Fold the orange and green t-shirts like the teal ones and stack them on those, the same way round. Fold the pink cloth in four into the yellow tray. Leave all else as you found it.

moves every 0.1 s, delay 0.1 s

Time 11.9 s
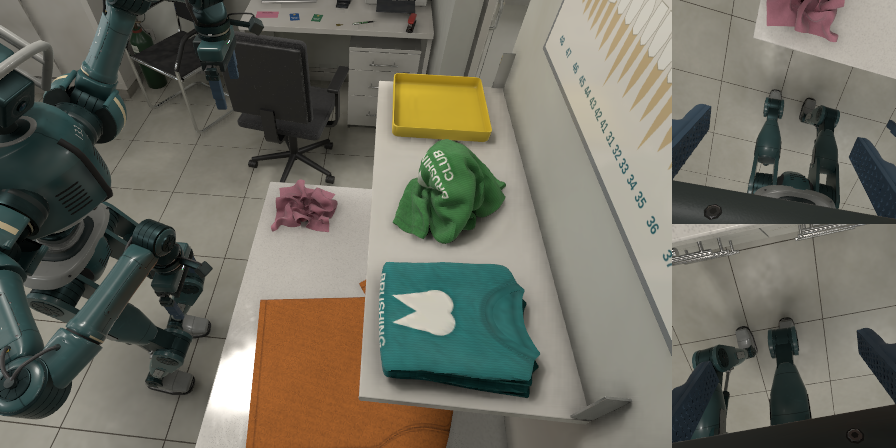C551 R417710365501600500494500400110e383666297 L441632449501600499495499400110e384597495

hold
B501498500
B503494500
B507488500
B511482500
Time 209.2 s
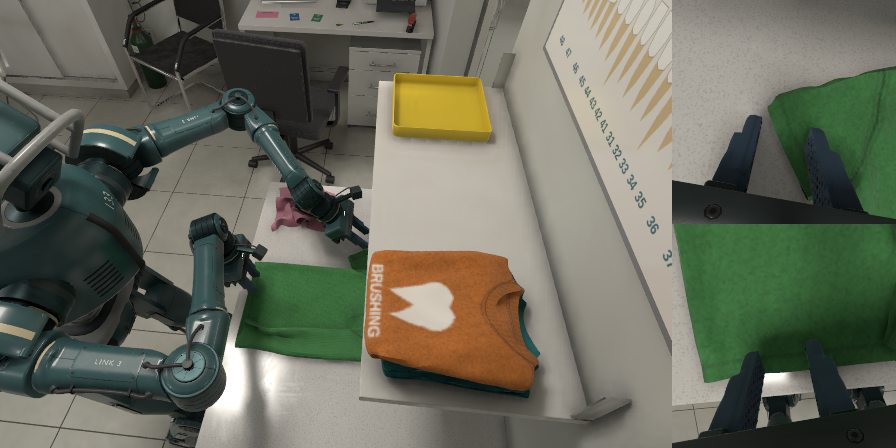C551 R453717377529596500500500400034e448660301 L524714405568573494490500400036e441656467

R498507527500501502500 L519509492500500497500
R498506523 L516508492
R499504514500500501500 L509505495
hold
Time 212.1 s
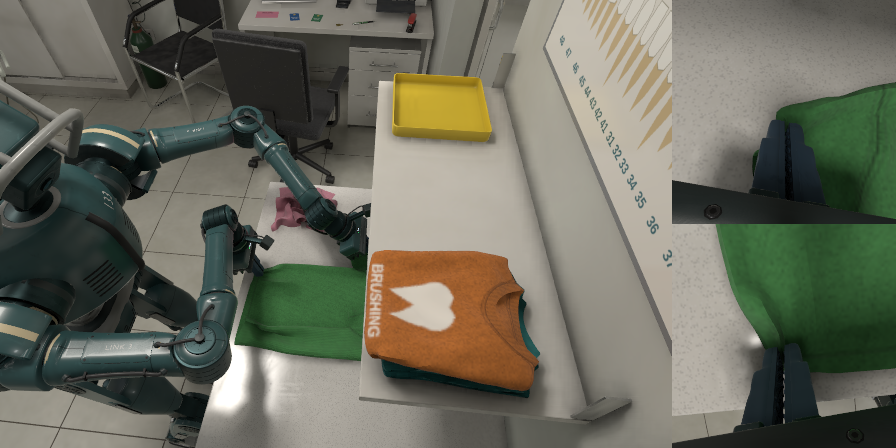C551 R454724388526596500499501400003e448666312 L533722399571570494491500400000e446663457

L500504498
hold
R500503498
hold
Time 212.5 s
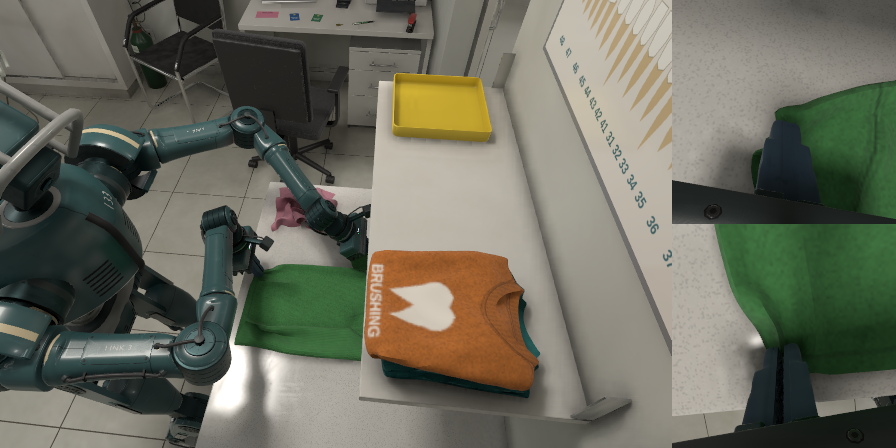C551 R454724387527596501499501400003e448666312 L533722399571570494491500400000e446663457

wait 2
L499499499500500502510
L499495499500500504500
L500492500500500505500
L500491501500500505513
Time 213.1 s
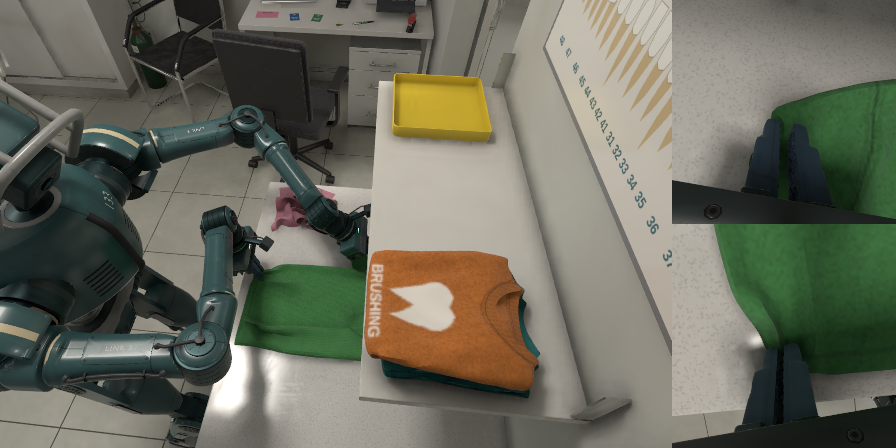C551 R454724387526596501499501400003e448666312 L533721398569572494491500400010e446662456

L499493500500500505500
L499497500500500505514
L499499500501500505500
L499500500501500505510e502493496
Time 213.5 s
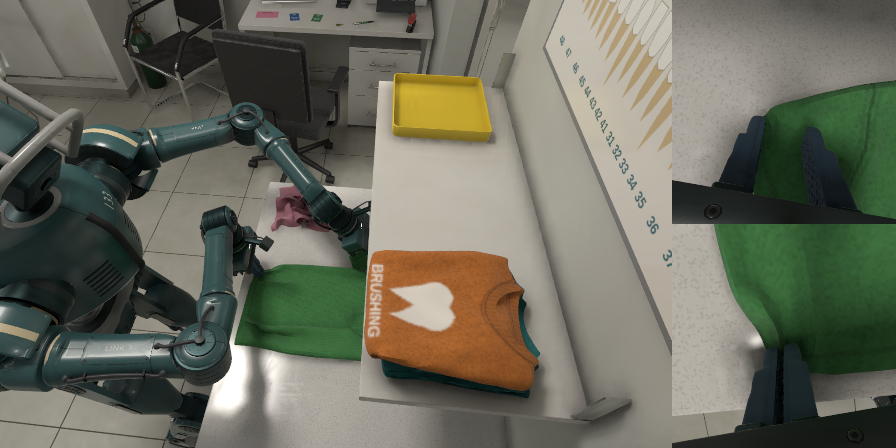C551 R454724387526596501499501400003e448666312 L532719399564577494491500400030e447659456

L499500500500500505500
L499500501500500504500
hold
hold
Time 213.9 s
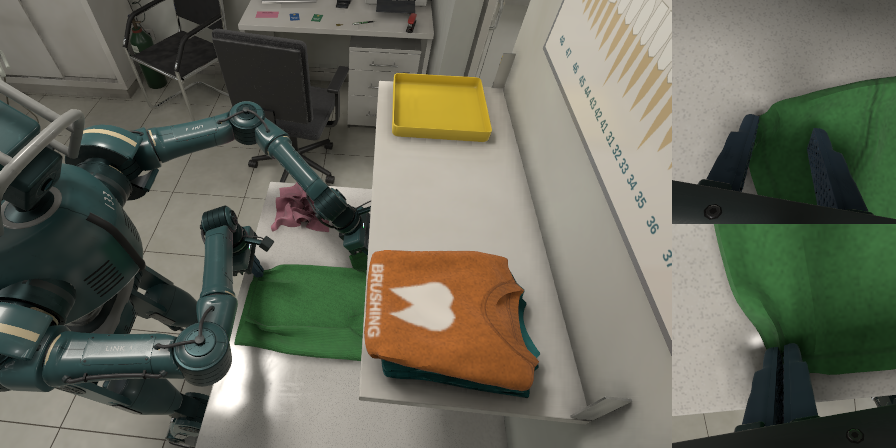C551 R454724387526596501499501400003e448666312 L532718399559581494491500400040e448658454

hold
L500505500
L500510500
L500513500
L501511500
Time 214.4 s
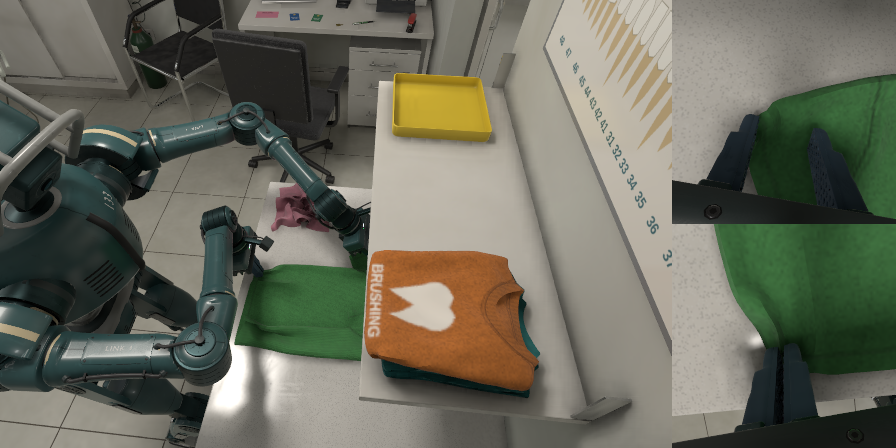C551 R454724387526596501499501400003e448666312 L532720399559581494491500400040e448658454

L501507500
hold
hold
L500504500500500501494
hold
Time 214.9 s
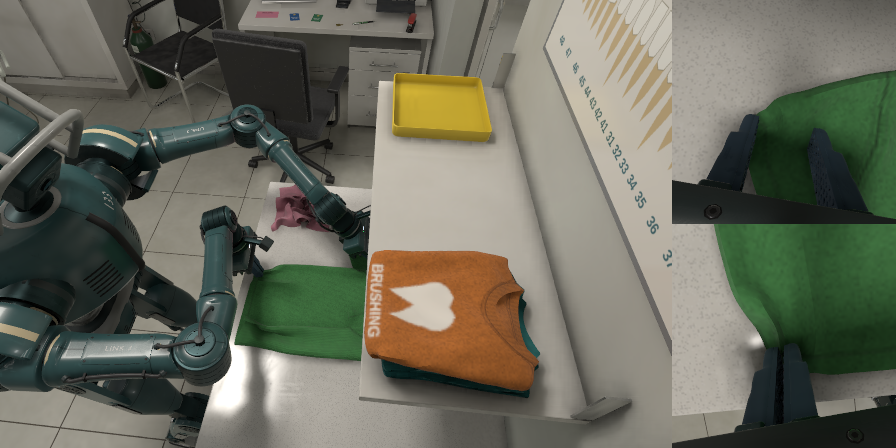C551 R454724387527596501499501400003e448666312 L532722399559581494491500400040e448660454

hold
hold
L500503499500500500494
hold
